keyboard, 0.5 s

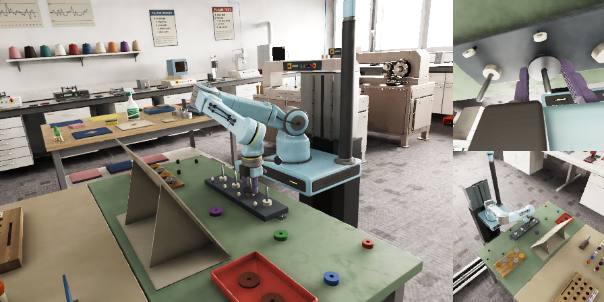R 57 433 959, 0 100 1, -53 -1 85, 47. Base. Camera 481, -2 29 96, 100 8 0

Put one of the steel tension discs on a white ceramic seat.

> f5 x10
